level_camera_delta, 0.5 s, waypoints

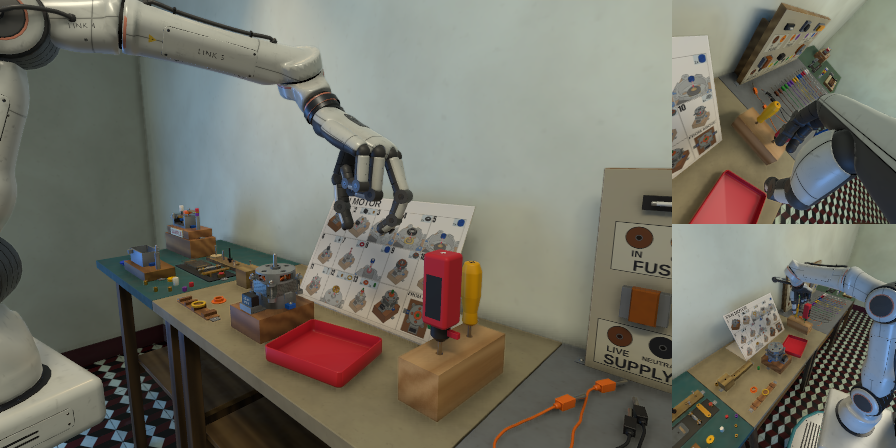R 51 111 672, -3 100 -6, 84 -1 -54, 54, tips 22 29 177, 34 103 178, 8 104 178, -14 57 94, -31 55 84. Base. Camera 366, 0 17 99, 100 1 0

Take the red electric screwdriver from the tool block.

R592471396504526494497t500502500i500499500m500499500r500500500l500500500 B500500500
